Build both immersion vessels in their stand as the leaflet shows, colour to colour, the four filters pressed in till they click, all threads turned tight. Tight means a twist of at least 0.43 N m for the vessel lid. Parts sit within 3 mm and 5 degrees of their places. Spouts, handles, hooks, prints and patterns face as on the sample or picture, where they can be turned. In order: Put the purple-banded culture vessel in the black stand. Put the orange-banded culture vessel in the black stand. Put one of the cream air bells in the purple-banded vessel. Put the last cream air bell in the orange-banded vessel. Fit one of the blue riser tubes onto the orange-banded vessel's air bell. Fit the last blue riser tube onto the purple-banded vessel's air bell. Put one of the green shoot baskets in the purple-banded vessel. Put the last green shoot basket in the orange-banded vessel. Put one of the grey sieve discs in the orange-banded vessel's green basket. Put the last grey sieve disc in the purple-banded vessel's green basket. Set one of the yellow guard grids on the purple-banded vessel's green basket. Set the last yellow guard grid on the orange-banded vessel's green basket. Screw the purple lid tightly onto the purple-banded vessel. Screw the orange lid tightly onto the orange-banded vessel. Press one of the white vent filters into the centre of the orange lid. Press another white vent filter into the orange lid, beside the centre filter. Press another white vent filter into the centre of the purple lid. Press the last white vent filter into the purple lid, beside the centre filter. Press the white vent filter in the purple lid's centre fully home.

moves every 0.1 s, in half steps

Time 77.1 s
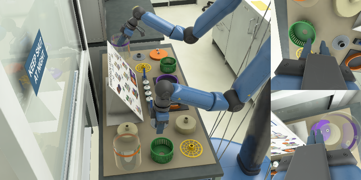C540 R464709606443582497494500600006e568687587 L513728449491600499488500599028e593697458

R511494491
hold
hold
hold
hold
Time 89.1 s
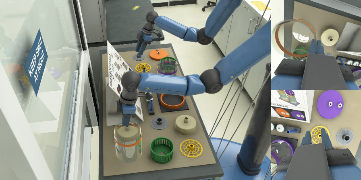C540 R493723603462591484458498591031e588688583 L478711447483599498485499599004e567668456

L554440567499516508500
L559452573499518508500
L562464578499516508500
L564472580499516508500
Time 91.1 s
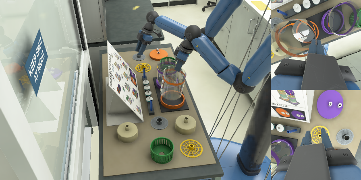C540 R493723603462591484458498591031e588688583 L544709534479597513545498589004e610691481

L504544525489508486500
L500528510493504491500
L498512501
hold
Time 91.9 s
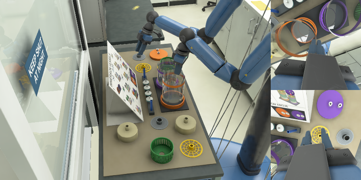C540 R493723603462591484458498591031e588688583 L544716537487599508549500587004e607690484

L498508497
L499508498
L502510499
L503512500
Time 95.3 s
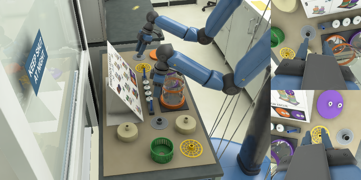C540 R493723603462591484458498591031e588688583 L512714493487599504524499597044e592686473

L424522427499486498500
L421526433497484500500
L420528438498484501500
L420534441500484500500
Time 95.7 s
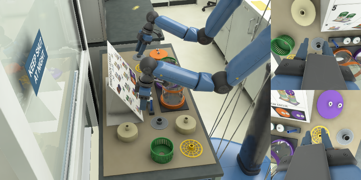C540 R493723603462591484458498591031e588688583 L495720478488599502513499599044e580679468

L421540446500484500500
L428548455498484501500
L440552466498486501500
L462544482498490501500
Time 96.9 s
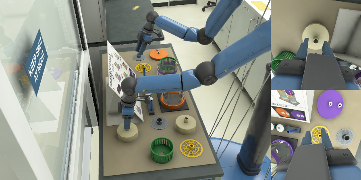C540 R493723603462591484458498591031e588688583 L477737467488599500499500600044e562664465

L501520502
L502518499
L500512500
L500508500
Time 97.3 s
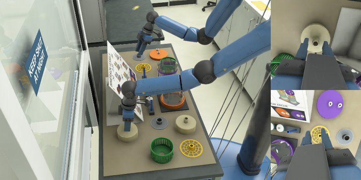C540 R493723603462591484458498591031e588688583 L477741467488599500499500600044e561662465

L500504500
hold
L500500500
L500500500500500500460
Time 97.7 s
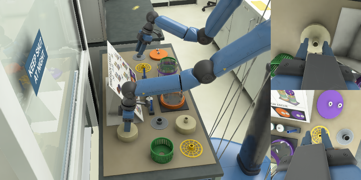C540 R493723603462591484458498591031e588688583 L477742467488599500499500600044e561662465

L500500500500500500460
L502500499500500500460
hold
L500500500500500500472
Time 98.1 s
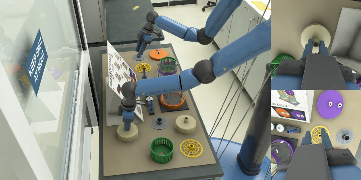C540 R493723603462591484458498591031e588688583 L477742467488599500499500600021e561662465

hold
L500492500
L503478500
L508460501
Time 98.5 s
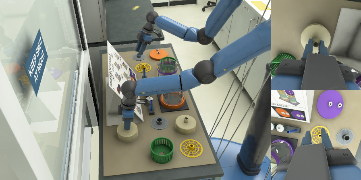C540 R493723603462591484458498591031e588688583 L477740467488599500499500600021e562663465

L522438503501504502500
L539426507500508503500
L558426512500512503500
L571430518500516503500
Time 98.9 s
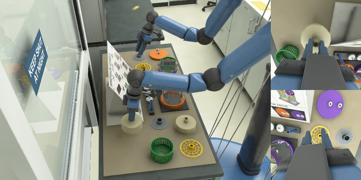C540 R493723603462591484458498591031e588688583 L485725468486599501505500600021e573674465

L577436523499518506500
L581442528501518507500
L583448534500518510500
L584452541500518510500
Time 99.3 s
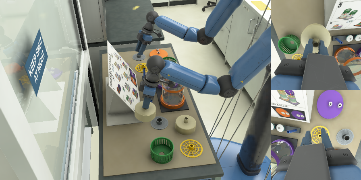C540 R493723603462591484458498591031e588688583 L500713473481598502516501599021e588684466

L583456546500516510500
L582460552502516512500
L580464559503518513500
L575468565503520513500
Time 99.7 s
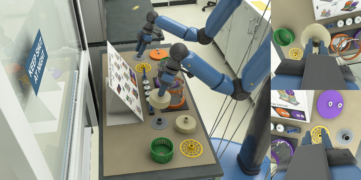C540 R493723603462591484458498591031e588688583 L521702485471595507530503595021e603691468

L571472574504520512500
L565476581506518511500
L557482590506520508500
L546486596507520505500
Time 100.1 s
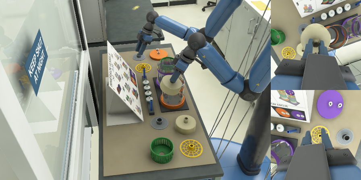C540 R493723603462591484458498591031e588688583 L536697502464592514544503590021e614693470

L534490603506520501500
L524496607503520498500
L512500608501520494500
L502504608498520491500
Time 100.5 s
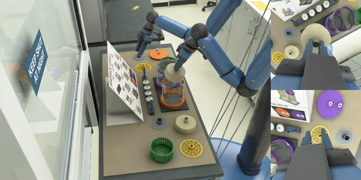C540 R493723603462591485458498591031e588688583 L542696525468592521557501582021e611692477

L492506609494520489500
L485510606491518489500
L480514603489518486500
L475516594488518484500
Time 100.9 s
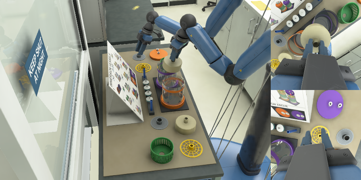C540 R493723603462591485458498591031e588688583 L539698548480596518568500574021e600685492

L472518584485518484500
L476518566487516487500
L484516544491510492500
L492512522496504495500
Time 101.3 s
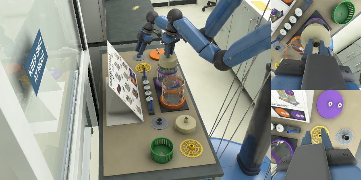C540 R493724603462591484458498591031e588688583 L534702563491599510575500566021e591675504

L498506507
L500500500500500500500
hold
hold
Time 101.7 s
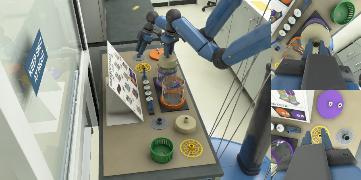C540 R493723603462591484458498591031e588688583 L534703563492599509576500566021e590674505

L499502498
L500504497
L502504496
L500506497
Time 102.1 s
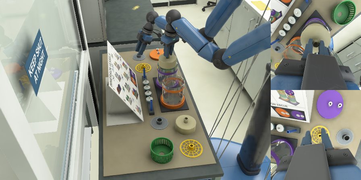C540 R493723603462591484458498591031e588688583 L534704563492599509576500566021e591675504

L499516498
L500530500
L500550500
L502566499
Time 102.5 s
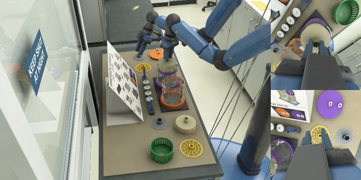C540 R493723603462591484458498591031e588688583 L534711563492599509576500566021e592676503

L502572499
L500572500
L502572499
L502566499
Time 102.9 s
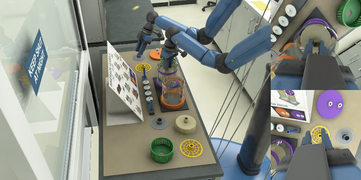C540 R493723603462591484458498591031e588688583 L534728563492599509576500566021e594678501

L500552500
L500540500
L500526500
L502518499
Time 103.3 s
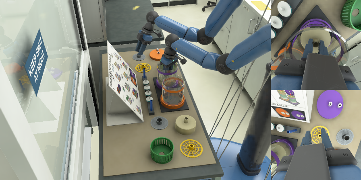C540 R493723603462591484458498591031e588688583 L534737563492599509576500566021e594679500

L502510499
L501506502
hold
hold
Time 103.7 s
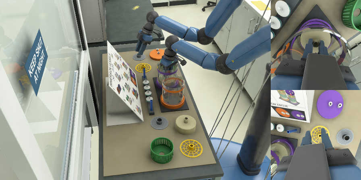C540 R493723603462591484458498591031e588688583 L534739563492599509576500566021e594679500

hold
L502500499500500500513
hold
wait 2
L500500500
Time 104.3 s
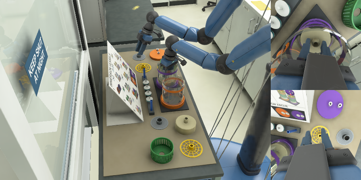C540 R493723603462591484458498591031e588688583 L534739563492599509576500566034e595679500

hold
L500492500
L500478500
L500456500
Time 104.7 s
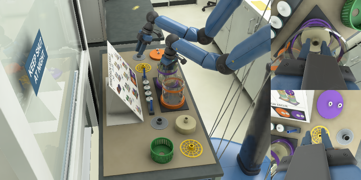C540 R493723603462591484458498591031e588688583 L534736563492599509576500566034e594679500

L500432500
L500418500
L500418500
L499430493
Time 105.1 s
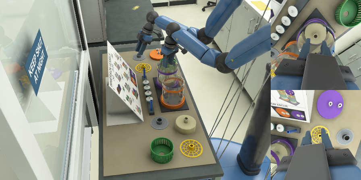C540 R493723603462591484458498591031e588688583 L534718563492599509576500566034e593678501

L497450477500496500500
L493468452500488500510
L490478423501482502500
L490482403502478503500
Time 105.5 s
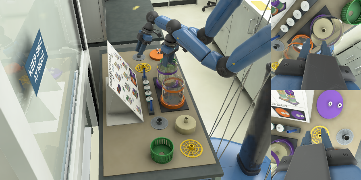C540 R493723603462591484458498591031e588688583 L532711550490599509569500573034e594680496

L486486393502476503500
L485492392501476502500
L485496392501478502500
L485500392500478503500
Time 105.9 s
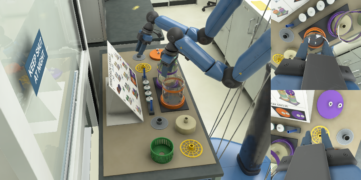C540 R493723603462591484458498591031e588688583 L528710526486599509554500584044e597686484

L485504392500478503500
L485508392498478501500
L487514390500476500500
L486526393499476498500
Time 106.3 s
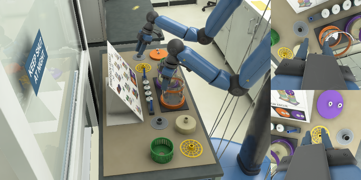C540 R493723603462591484458498591031e588688583 L525712501484599507539499592044e601689474

L487538398496476495500
L490552413498476494500
L493566437498478494500
L494564461498484497500
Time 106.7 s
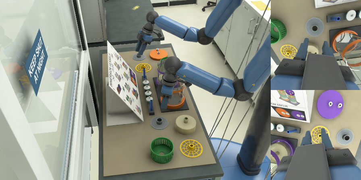C540 R493723603462591484458498591031e588688583 L523725484488599503522500597044e604691468

L496546483499490498500
L501526494
L503510500
L501502502
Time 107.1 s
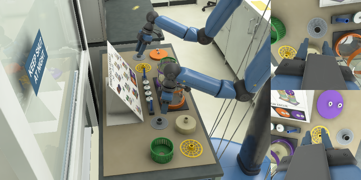C540 R493723603462591484458498591031e588688583 L523730483488599503519500598044e606691468

hold
hold
B496502500
B485506500
B470511500
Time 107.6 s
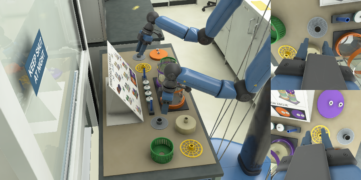C540 R495724603462591484458498591031e590688583 L524731482489599502520500598044e608691467

B458516500
B453518499
B457517499
B468512500
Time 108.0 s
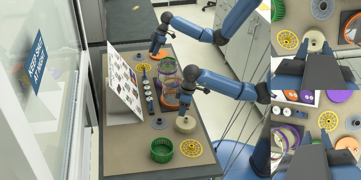C540 R517722597462591485458498591031e610688577 L546729477488599503520500598044e628691462

R490508503499500498500 B484506500
hold
hold
hold
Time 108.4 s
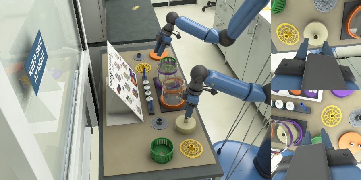C540 R520724596462591484458498591031e614688576 L549730476488599503520500598044e632691460

hold
hold
hold
hold
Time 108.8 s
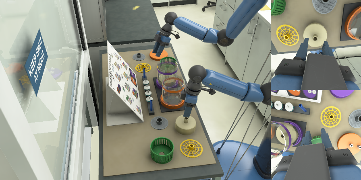C540 R520723596462591484458498591031e614688576 L549730476488599503520500598044e632691460

hold
hold
L494504502 B500500500
L498510501500498500500
